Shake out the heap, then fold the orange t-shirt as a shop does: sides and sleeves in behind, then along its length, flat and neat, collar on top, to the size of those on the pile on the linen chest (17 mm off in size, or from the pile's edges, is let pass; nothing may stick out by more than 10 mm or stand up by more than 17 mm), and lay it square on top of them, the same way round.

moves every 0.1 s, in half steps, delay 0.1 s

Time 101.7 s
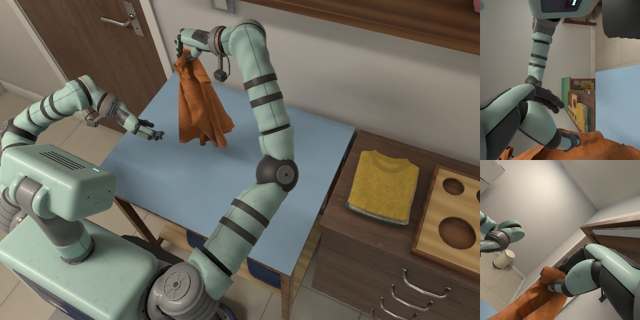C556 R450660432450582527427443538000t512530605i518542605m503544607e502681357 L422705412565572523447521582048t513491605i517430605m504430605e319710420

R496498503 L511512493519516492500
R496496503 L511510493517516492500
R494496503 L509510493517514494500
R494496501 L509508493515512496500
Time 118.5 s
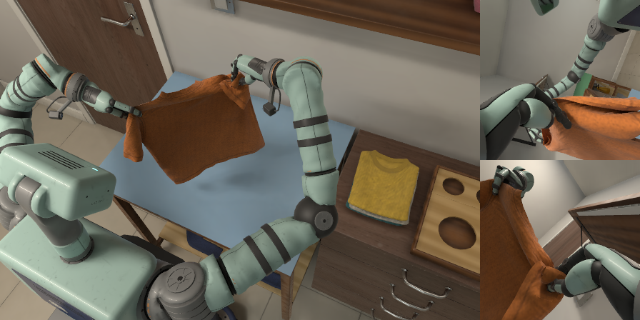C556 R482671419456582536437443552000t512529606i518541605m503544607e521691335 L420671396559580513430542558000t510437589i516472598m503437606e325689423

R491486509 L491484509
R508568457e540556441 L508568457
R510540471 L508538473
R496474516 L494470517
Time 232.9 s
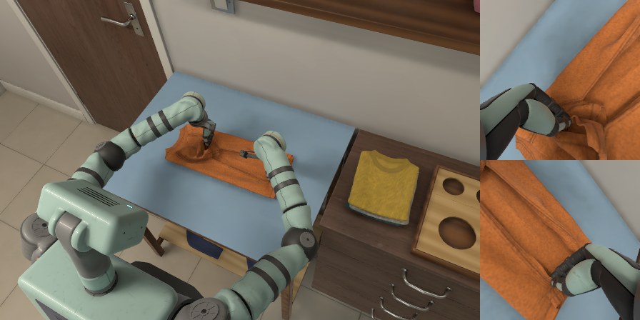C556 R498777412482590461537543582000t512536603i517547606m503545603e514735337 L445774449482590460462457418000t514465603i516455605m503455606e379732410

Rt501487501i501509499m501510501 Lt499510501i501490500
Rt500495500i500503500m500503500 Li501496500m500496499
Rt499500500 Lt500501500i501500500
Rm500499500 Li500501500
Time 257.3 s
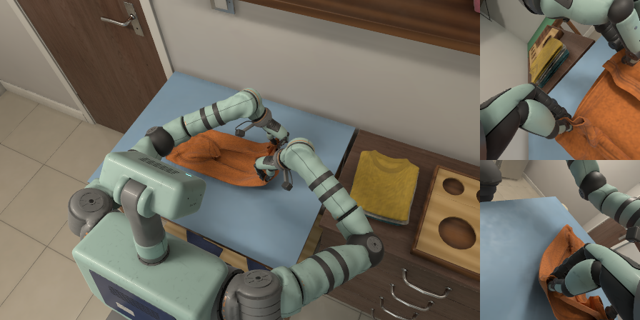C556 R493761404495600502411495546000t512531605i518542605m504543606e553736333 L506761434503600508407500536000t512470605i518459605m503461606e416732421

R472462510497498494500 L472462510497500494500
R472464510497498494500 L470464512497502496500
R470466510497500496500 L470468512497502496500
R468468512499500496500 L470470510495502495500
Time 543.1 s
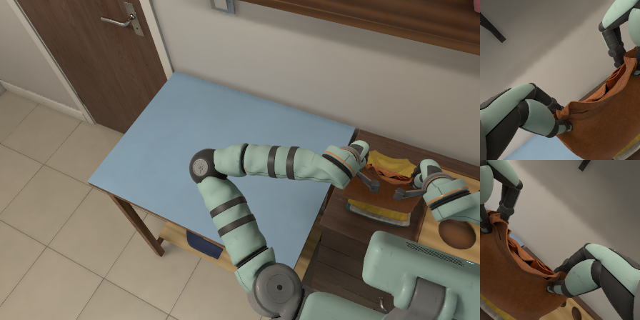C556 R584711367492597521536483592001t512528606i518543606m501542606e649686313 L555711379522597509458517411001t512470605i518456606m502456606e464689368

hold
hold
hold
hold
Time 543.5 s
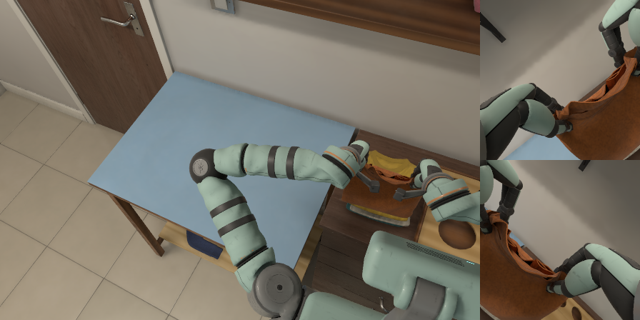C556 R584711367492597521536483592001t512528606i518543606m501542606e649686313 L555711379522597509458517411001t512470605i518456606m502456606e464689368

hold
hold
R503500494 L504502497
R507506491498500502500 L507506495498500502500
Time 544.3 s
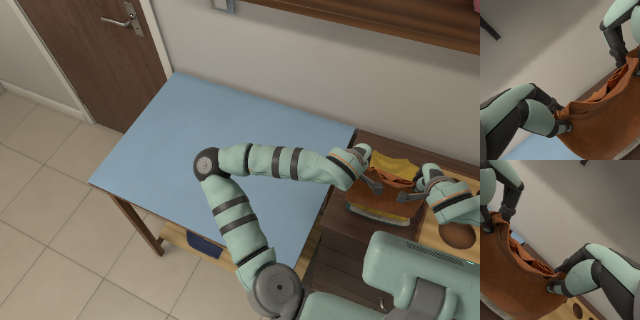C556 R586714365491598519536485592001t512528606i518543606m501542606e651688312 L557714378521598507458515411001t512470605i518456606m502456606e466689369

R505528495494502503500 L504530497494500503500
R503532496494502503500 L500532498492500503500
R500528500492500503500 L500528500492500503500
R502522502492500503500 L502520502494500503500
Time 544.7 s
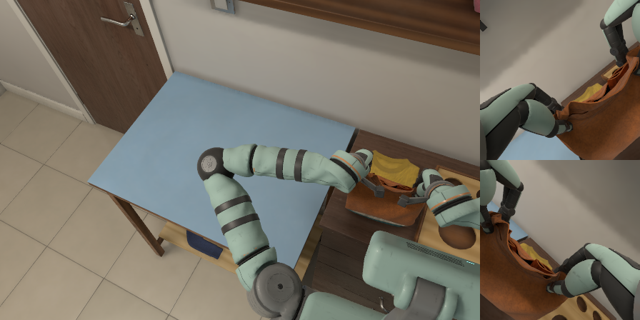C556 R587722364489598514537491593001t512528606i518543606m501542606e653692312 L558722378518598501457509410001t512470605i518456606m502456606e467693371

R507514511492500503500 L507512511493500505500
R511508522491500505500 L511508522491500505500
R514506530491500505500e499532510 L516506530491500505500
R516506534492500503500 L517506537491500505500
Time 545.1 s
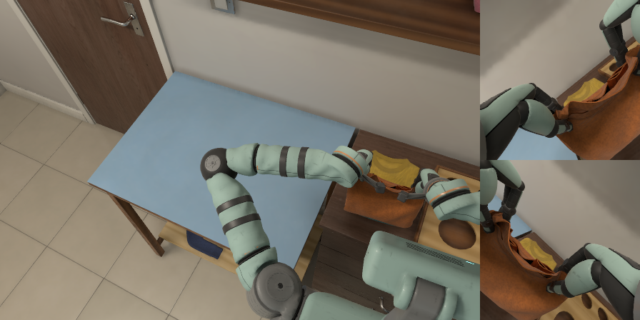C556 R589725368486599507537499593001t512528606i518543606m501542606e653697313 L560725382515599495457501410001t512470605i518456606m502456606e470695373

R518508535492500503500 L516506534492500503500
R516506530494500503500 L514506530494500503500
R512508528494500503500 L512508528494500503500
R513510526492500503500 L513510526492500503500
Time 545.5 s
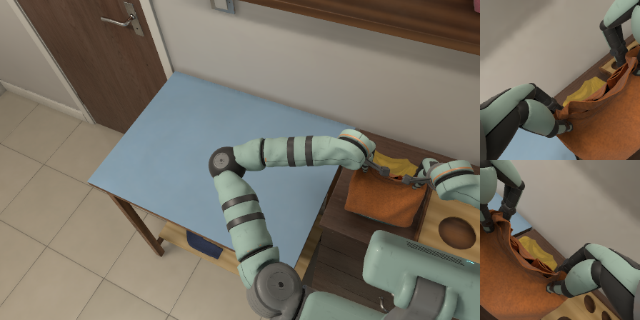C556 R592727375484599501537505593001t512528606i518543606m501542606e653700315 L563727389512599489457495410001t512470605i518456606m502456606e474697374

R513512526492500503500 L513512526491500505500
R513512526491500505500 L513512526493500505500
R513514526492500503500 L513514526494500503500
R511514524494500503500 L511514524494500503500
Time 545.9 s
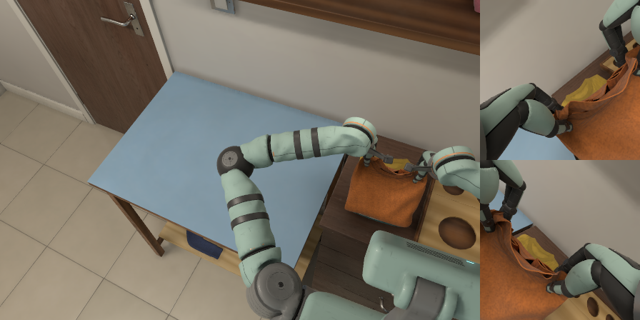C556 R595731382480598493537514592001t512528606i518543606m501542606e650704317 L566731396508598481457486411001t512470605i518456606m502456606e479700376

R509514521494500503500 L509514521494500503500
R511514522494500503500 L510514519494500503500
R510514517496500501500 L510514517496498503500
R506512513496500501500 L508512515496500501500
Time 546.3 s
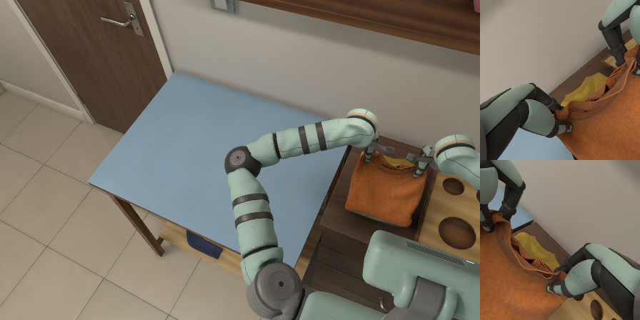C556 R597735387478597487536520591001t512528606i518543606m501542606e648707319 L568735401505597476457480412002t512470605i518456606m502456606e484702378

R507508511 L505508511496500501500
R505504507498500502500 L503504506
R502500502 L504500503
hold
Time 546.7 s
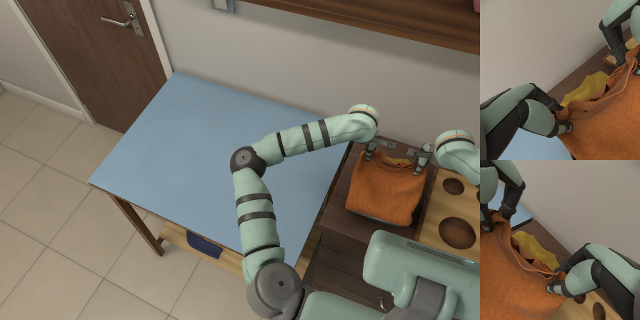C556 R598737390477596485536522591001t512528606i518543606m501542606e647708320 L569737403505596473458477412002t512470605i518456606m502456606e485703378

hold
hold
R502500500 L500500502
R503506504498500500500 L501504506498500502500
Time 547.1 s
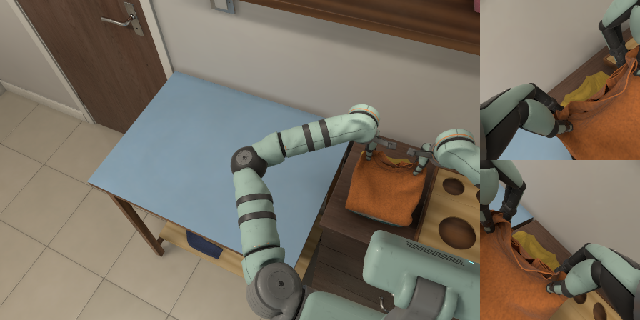C556 R598737390477596485536522591001t512528606i518543606m501542606e647709320 L569738404505596474458478412002t512470605i518456606m502456606e485704378

R505510511 L505508511496500501500
R506512513496500501500 L506510513496500501500
R506514515496500501500 L506514515498500502500
R506514515496500501500 L504516517498500502500
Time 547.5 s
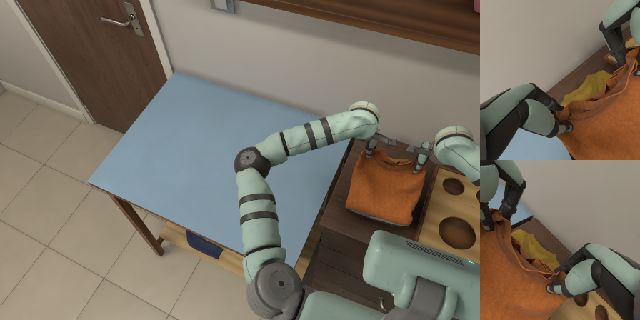C556 R599740393477596482536525590001t512528606i518542606m501542606e646710321 L570740407503596471458475413002t512470605i518456606m502456606e487705379

R506516515496500501500 L506518515496500503500
R506518515496500501500 L506518515496500503500
R506518513496500501500 L506518513496500501500
R507520511498500502500 L506518513496500501500
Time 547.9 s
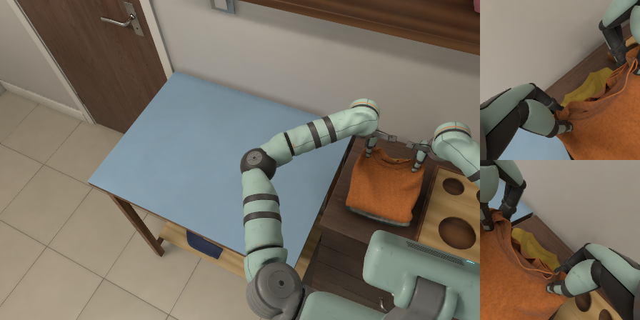C556 R601745397475595479535529589001t512528606i518542606m501542606e643712323 L572745411501594467459471414002t512470605i518456606m502456606e491707379

R507520511498500502500 L506518513498500502500
R507520511496500501500 L507520511498500502500
R505520511496500501500 L505520511498500502500
R505522509496500501500 L505522509496500501500
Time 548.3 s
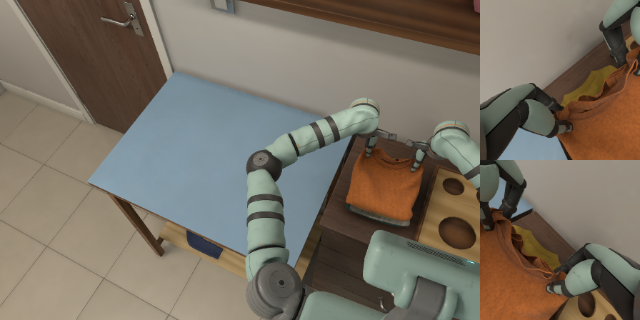C556 R602750400474594476535532588001t512528606i518542606m501542606e640715324 L573750414500594465459468415002t512470605i518456606m502456606e494710379

R505522507 L505522509496498501500
R505522507498500502500 L505522507498500502500
R505520507498500502500 L503520506498500502500
R503518504498500502500 L501518504498500502500
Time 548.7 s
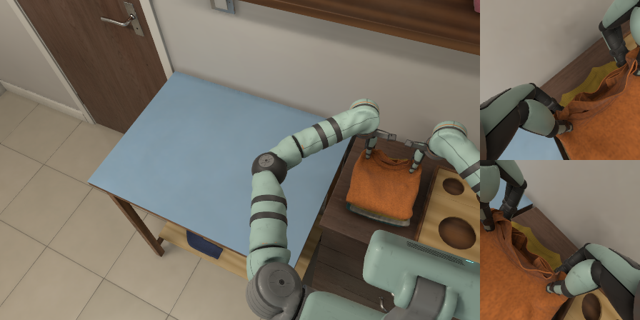C556 R603756402473592473534535587001t512528606i518542606m501542606e638718325 L574755416499592462460465416002t512470605i518456606m502456606e498713380

R502514502498500502500 L502514502498500502500
R502508500498500500500 L502508502
R500502498 L500502500
hold
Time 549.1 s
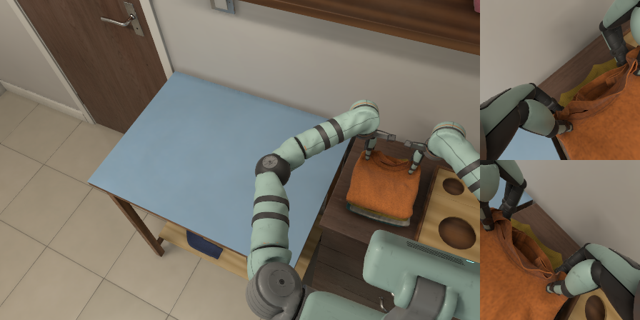C556 R604759403473592472534537587001t512528606i518542606m501542606e636719326 L575759417498592460460463416002t512470605i518456606m502456606e500715379

hold
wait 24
R502500498 L500500498
R502504500500502502500 L502504498
R502508500 L502508498498500500500
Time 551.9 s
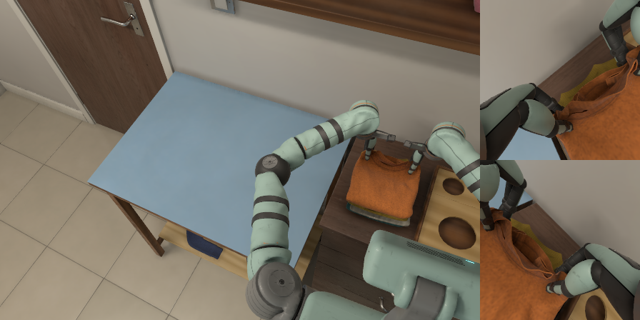C556 R604759404473592472534537587001t512528606i518542606m501542606e635719326 L574759417498592460460463416002t512470605i518456606m502456606e500715379

R502508500 L502508500
R502506500 L502506500
R502506500 L502506498
hold
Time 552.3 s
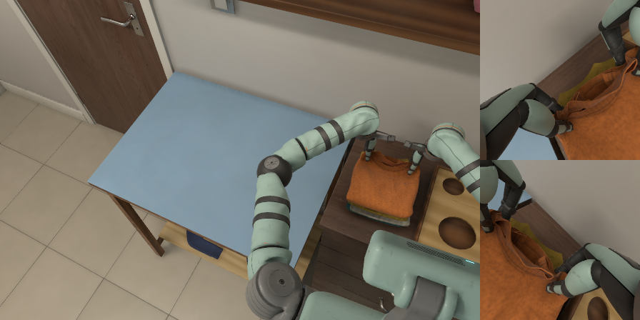C556 R604761405472592472534537586001t512528606i518542606m501542606e634721326 L575761418498591459460462417001t512470605i518456606m502456606e501717379

R501500496498500500500
hold
hold
hold
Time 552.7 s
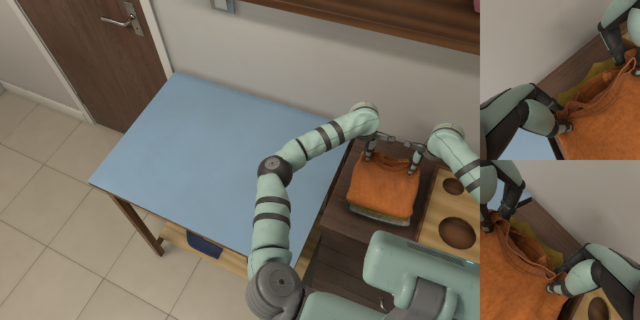C556 R604762405472591471534538586002t512528606i518542606m501542606e634720327 L575762418498591459460462417001t512470605i518456606m502456606e501717379

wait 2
R501498494502500500500t502524491i499487494m503493496 L496498497t502479492i498515494m502506497
R499496492t501512496i500499499m501502499 L496498497502500500500t501491496i500503498m501497499
R501494494t501496498i501515501m501513500 L498496498t500507499i499488500m501487500
R502496500t501489499i502518501m500516500 L500496502t499513499i498482500m500484499
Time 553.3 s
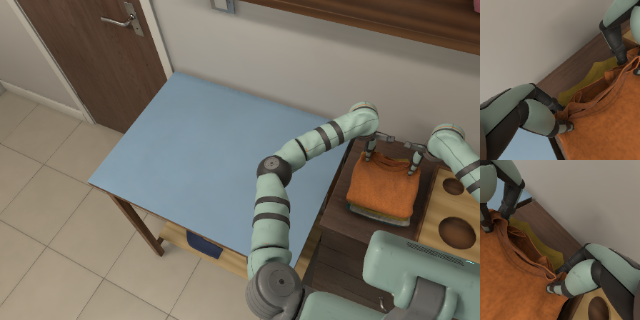C556 R604762404472592472534537586002t512528606i516543606m503543606e635721326 L575762418498592460460462416002t514471605i521457606m503455606e501717379

R504494503t500486499i501520499m501515498 L501494504t499514499i498481499m500484499
R504494503i500511499m501511499 L503494504i498487498m500491500
R502494502t500496500i500503499m500506500 L504494503t500504500i499496499m500497500
R504494503m500502500 L502494502
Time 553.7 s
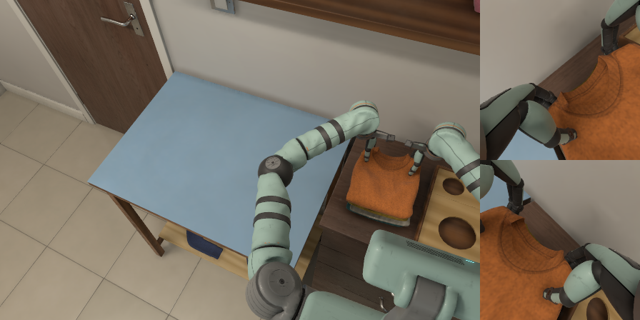C556 R605761405471591471534538586034t513516604i518564606m504562605e634720327 L575761419498592460460463416035t512484604i518436605m503437605e502717379

R503494504 L501492504t500499500
R501494504 L503494504t500499500
R502494502 L503494504
R504494503 L501494504
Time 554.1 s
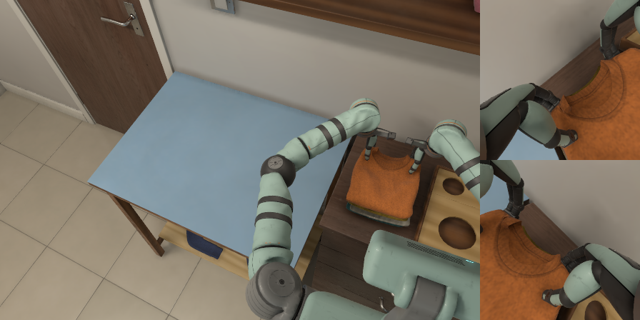C556 R605761407471591471534538586034t513516605i518563605m503562605e632719327 L576761421498592460460463416034t513484604i518437605m503438605e504716379

hold
R500496498 L500496498
hold
hold
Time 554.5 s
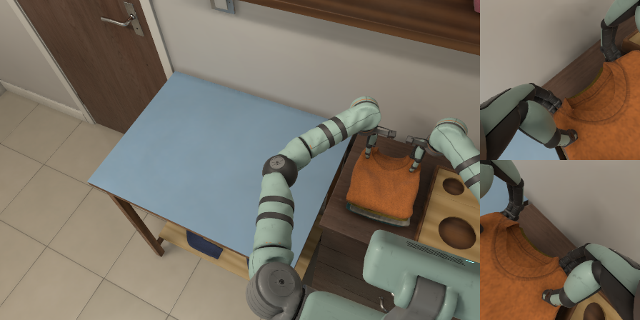C556 R606760408471592471534538586034t513516605i518563605m503562605e631719328 L576760422498592460460463416034t513484604i518437605m503438605e505716379

hold
hold
R501496494
hold
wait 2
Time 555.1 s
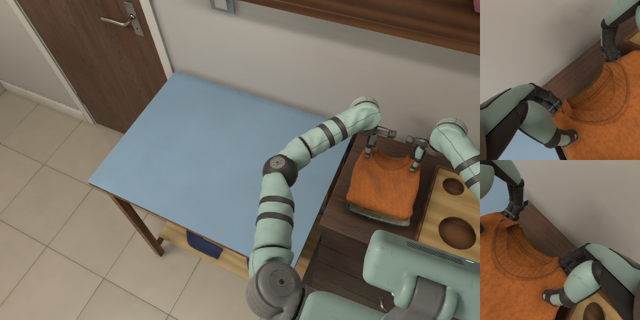C556 R606760408471592472534537586034t513516605i518563605m503562605e632719328 L576760422498592460460463416034t513484604i518437605m503438605e505716379

L500498498
R502496498502500498500t500495500i500505500m500506500 L500496498t500506500i500494500m500494500
R504494501t500489500i500511500m500511500 L502494500t500512500i500488500m500488500
R504494503502498498500t500486500i500514500m500514500 L502492502502500498500t500514500i500487500m500486500
R502494502504498499500 L502494502504500499500i500491500
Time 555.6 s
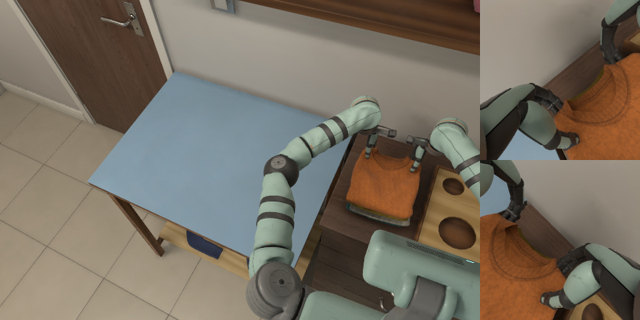C556 R607760409473592472534536587053t513507605i518572606m503572605e631719328 L577760423499592461460463416054t512494604i518427605m503427605e505716379

R500494500 L500494502
R502494500504500499500 L500494502502500498500
R502494500 L502494502504500499500
R502494500 L502494502504500499500
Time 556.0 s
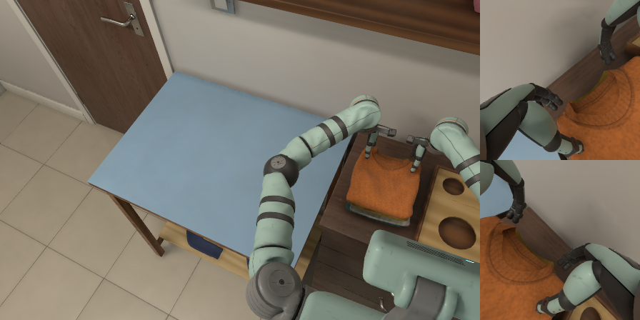C556 R607760410474593475534534588063t513501605i518577605m503577605e631719328 L577760424499593462459465415063t512499604i518423605m503423605e505716379

R502494500504500499500 L502494500
R502494500 L500496502502500498500
R502496500 L502496502504500499500
R502496502504500499500 L502494502504500499500
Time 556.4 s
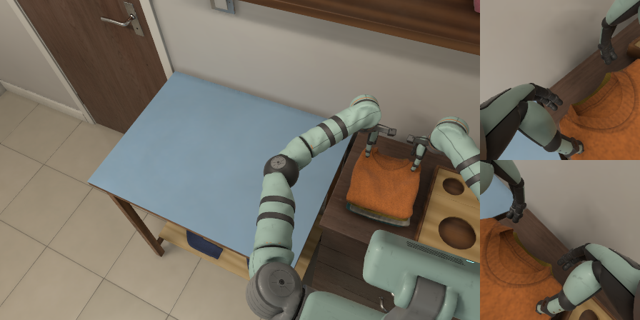C556 R608759411474594476534532588063t513501605i518577605m503577605e631718328 L577759425500593464459468415063t512499604i518423605m503423605e505716379

R502490502 L502490502
R502480500 L502480500502500498500
R500470498504500499500 L502470498504500499500
R501464496 L500464498504500499500
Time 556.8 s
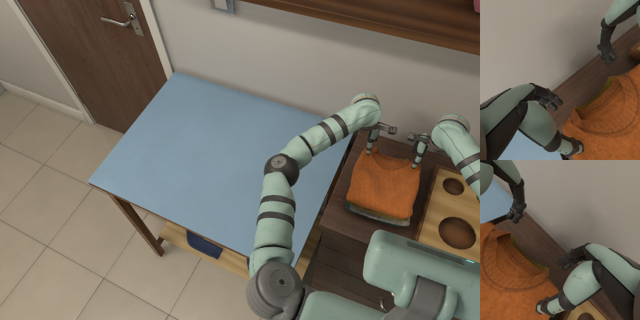C556 R608756412475595479535529589063t513501605i518577605m503577605e631717328 L578756426501594467459470414063t512499604i518423605m503423605e505715379

R501458492506500499500 L495458493506500497500
R498454486510502497500 L489452488509500495500
R493452477513500494500 L480450481513500494500
R491454464515500494500 L468452471515500494500
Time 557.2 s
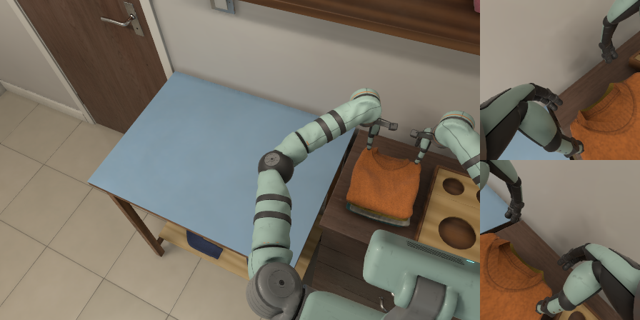C556 R608748411477596485536523591063t513501605i518577605m503577605e634714327 L577748425504596472458476412063t512499604i518423605m503423605e502712379

R488460456515500496500 L460462464515502494500
R484472453513500496500 L458478464513504492500
R484484451511500495500 L456490468511506493500
R483488449508500497500 L454494470511510493500
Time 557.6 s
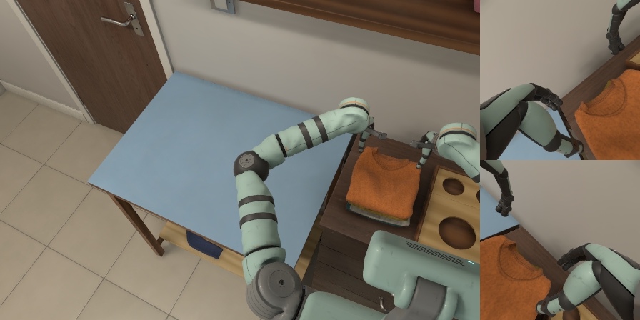C556 R604741401482598497537510593063t513501605i518577605m503577605e646713321 L567741418509598485455490411063t512499604i518423605m503423605e483709378

R479488445506500497500 L454496470511510493500
R476490440506500497500 L452496467509510493500
R476492440508500497500 L450496467509510493500
R474494438508500497500 L450496469511510493500
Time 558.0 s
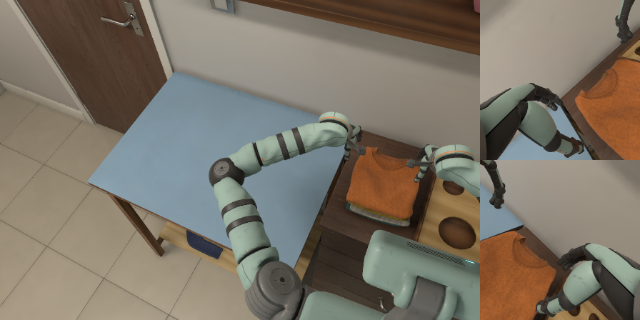C556 R600739390484599503537503593063t513501605i518577605m503577605e651712317 L558741412514599491449499414063t512499604i518423605m503423605e471710375

R474494438506498497500 L451496471511510493500
R476494440506498497500 L453498472511510493500
R477498442506500497500 L457500472511510493500
R477500442506500499500e505498495 L461500473509512493500
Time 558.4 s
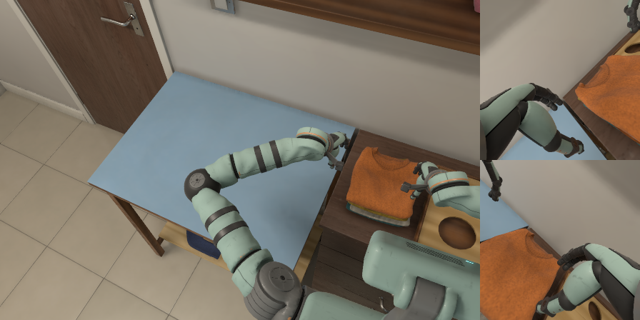C556 R595738378487599509536496593063t513501605i518577605m503577605e655709314 L547741406519598499443510419063t512499604i518423605m503423605e456710368

R477502444504500499500 L463504473509514491500
R477506444504500497500 L463510475509514491500
R477508444504500497500 L463514475509514491500
R479508449504500499500 L467516475509512493500
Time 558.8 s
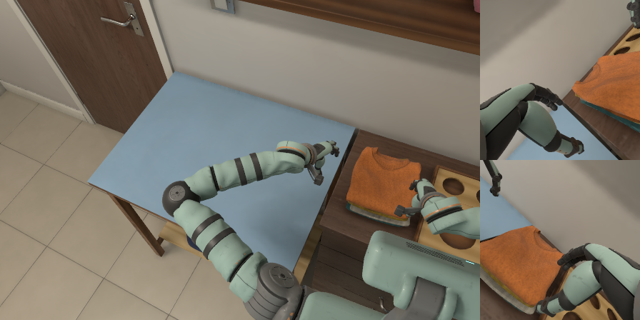C556 R589740364489598515536490593063t513501605i518577605m503577605e656706312 L538744400526596505435522427063t512499604i518423605m503423605e441706355

R482510453504500499500 L471516478507512493500
R484510457504500499500 L476514483507510493500
R486506466 L482512485507508495500
R490506472502500498500 L486510486504506497500
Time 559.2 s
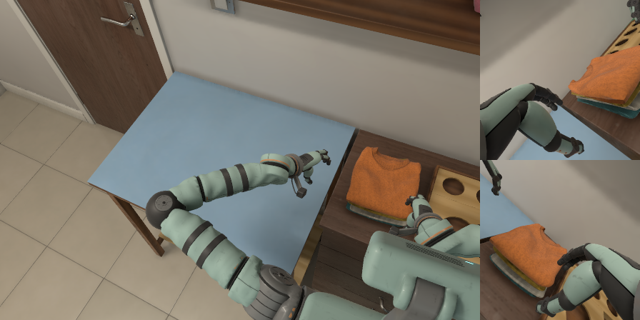C556 R585742356490598518536487592063t513501605i518577605m503577605e655704313 L533747397531595508431529434063t512499604i518423605m503423605e437702349

R494504481 L491506491502504498500
hold
hold
hold
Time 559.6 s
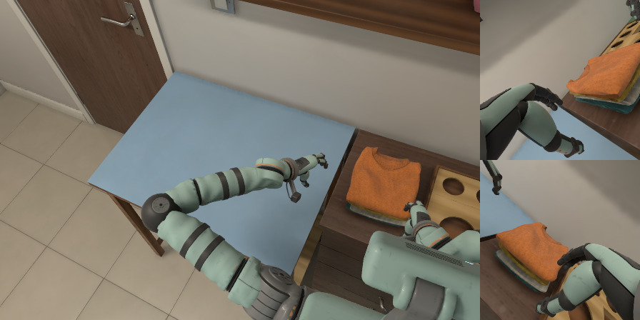C556 R584744354491598519536486592063t513501605i518577605m503577605e654703314 L531749396532594509430531436063t512499604i518423605m503423605e435700346

hold
Li500499500
Lt514493501i500492499m500497500
Lt538472495i502477493m500486500
Lt547450481i503468486m500467495
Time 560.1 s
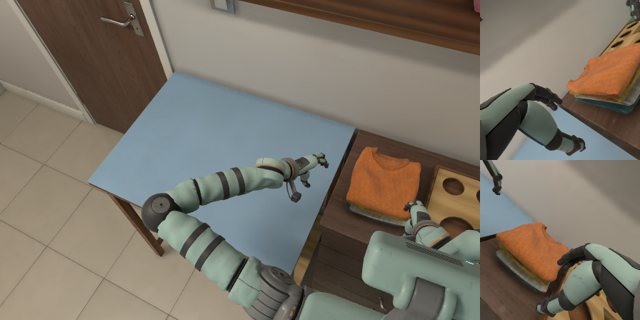C556 R584744354491598519536486592063t513501605i518577605m503577605e654703314 L531749396532594509430530436063t528491605i518414604m503418606e435700346

Lt532435466i504469480m501460487
Lt499437462i503479483m501466482
Lt486460474
Lt484482490i501495494m500491491
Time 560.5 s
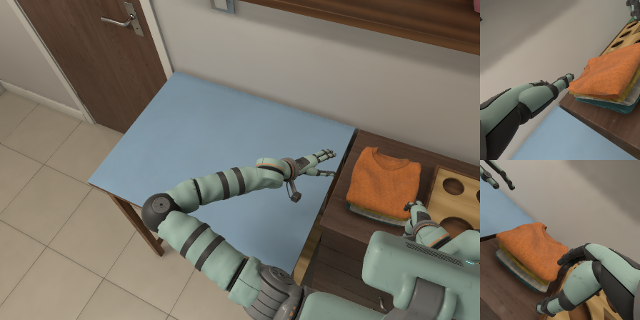C556 R584744354491598519536486592063t513501605i518577605m503577605e654703314 L531749396532594509430530436031t561424568i522383585m504377592e435700346

Lt491494498m500496496
L503496496500502500500t495497500
L511500495502506498500i500499500
L521502495504510499500t498499499i500500501
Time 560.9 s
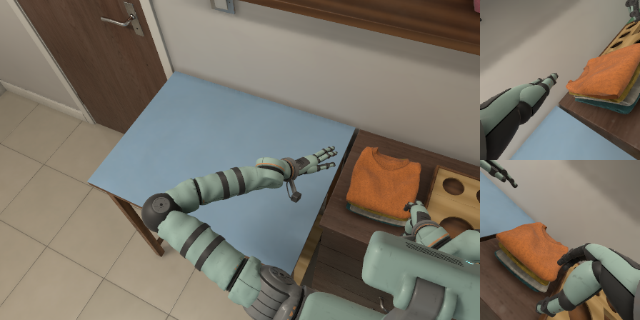C556 R584744354491598519536486592063t513501605i518577605m503577605e654703314 L532749396533594509429531437025t548414563i523380581m504371586e435700346

L531504496506516499500i500500501
L539506495508522499500
L545506492510526497500
L548508490510528497500
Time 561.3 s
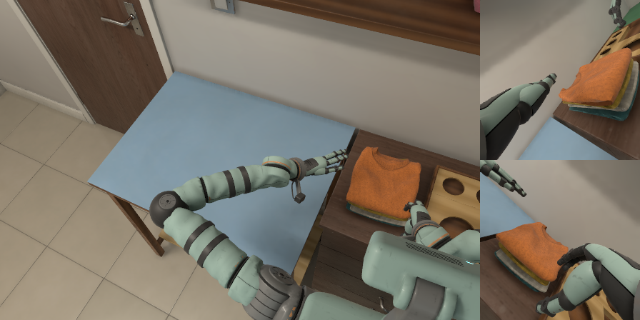C556 R584744354491598519536486592063t513501605i518577605m503577605e654703314 L540751395536593509420535451025t546413563i523379582m504371586e439708352

L548508488512528498500
L548508488512528498500
L546506486510528497500
L544508486510530497500
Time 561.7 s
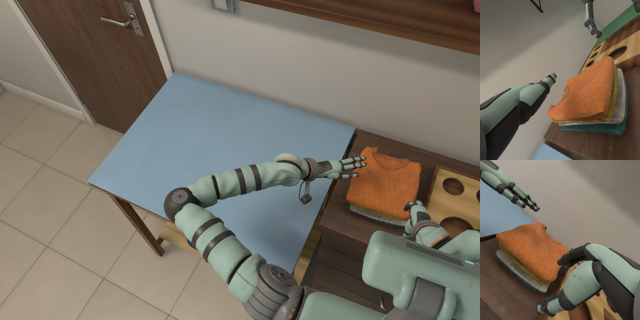C556 R584744354491598519536486592063t513501605i518577605m503577605e654703314 L551753393539592508412540473025t546413562i523379582m504371586e445716359

L542506485506530497500
L538506485502530498500
L538504485502530498500
L538502485501532496500
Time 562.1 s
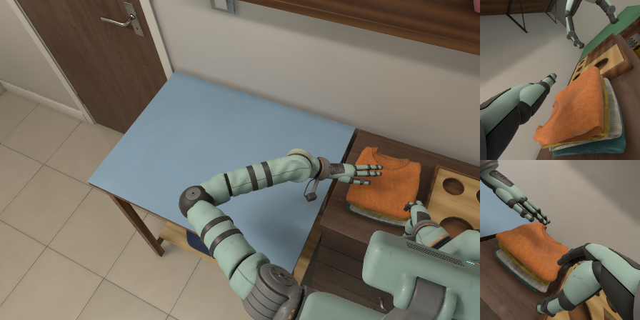C556 R584744354491598519536486592063t513501605i518577605m503577605e654703314 L559755391541591503409541493025t546413562i523379582m504371586e450723363

L536502485501532496500
L535504482501530496500
L535506482501530496500
L535508482501530496500
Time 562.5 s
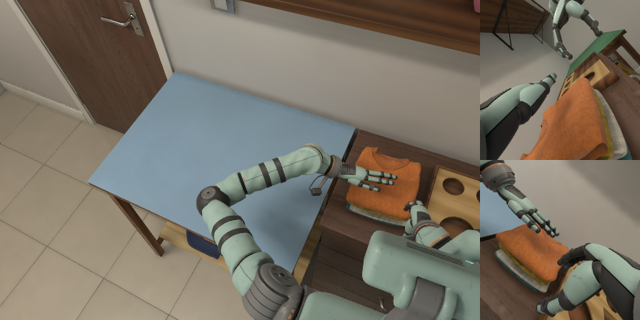C556 R584744354491598519536486592063t513501605i518577605m503577605e654703314 L567757387544590493411544514025t546413562i523379582m504371586e459732367

L531512482499524496500
L526516483498518498500
L520518485500512498500
L514516488500508498500
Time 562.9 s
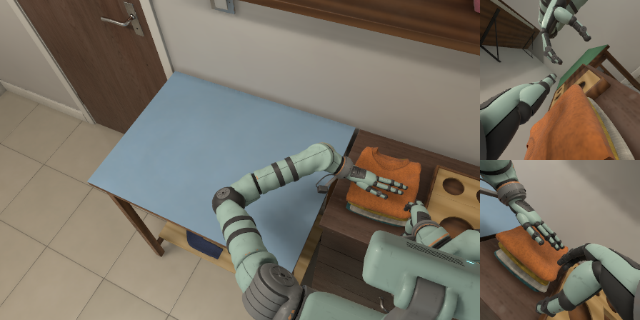C556 R584744354491598519536486592063t513501605i518577605m503577605e654703314 L574761383544588484417547530025t546413562i523379582m504371586e470740370

L507508493
hold
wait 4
L500498500
hold
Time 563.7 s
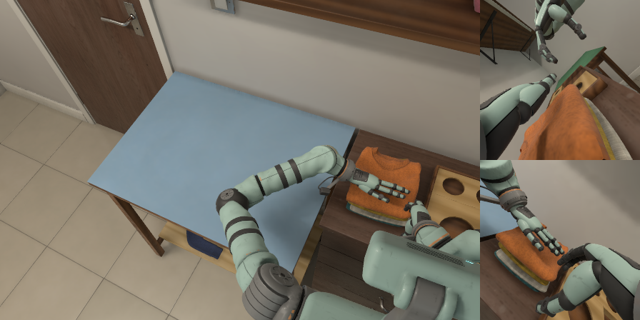C556 R584744354491598519536486592063t513501605i518577605m503577605e654703314 L575762383544588483418547531025t546413562i523379582m504371586e471741370

hold
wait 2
L501500496
L501504496
L501508496
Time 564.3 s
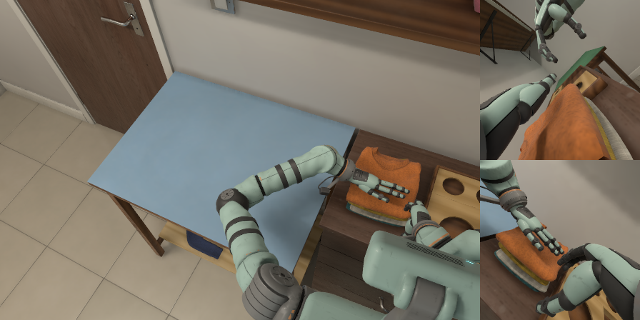C556 R584744354491598519536486592063t513501605i518577605m503577605e654703314 L575763383544588483418547531025t546413562i523379582m504371586e471741370

L500508498
L502508498
L503508496
L501508496
